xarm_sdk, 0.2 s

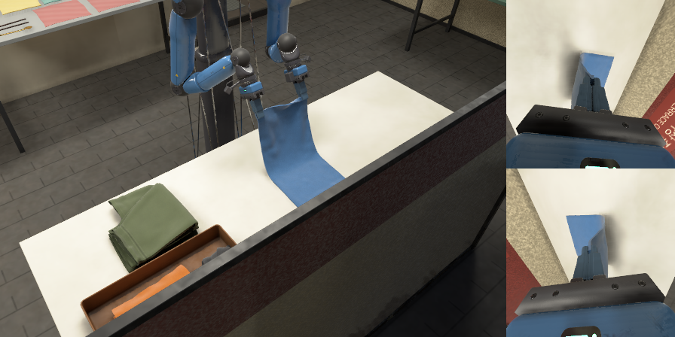R 369 -114 248, 53 0 -85, -85 0 -53, 3. L 375 106 243, 52 0 -85, 85 -1 52, 6. Base. Camera 1419 -946 1246, -57 44 -69, 61 79 0
right.set_servo_cartesian([368.8, -114.5, 248.5, -148.0, 0.0, -90.2])
right.set_gripper_position(26)
left.set_servo_cartesian([375.1, 106.3, 242.7, 148.3, -0.4, 89.8])
left.set_gripper_position(53)
base.move(0.0, 0.0, 0.0)

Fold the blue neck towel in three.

right.set_servo_cartesian([344.1, -113.9, 229.6, -151.6, 0.2, -90.2])
right.set_gripper_position(17)
left.set_servo_cartesian([350.9, 106.4, 225.5, 151.6, -0.4, 89.8])
left.set_gripper_position(66)
base.move(0.0, -0.1, 0.0)
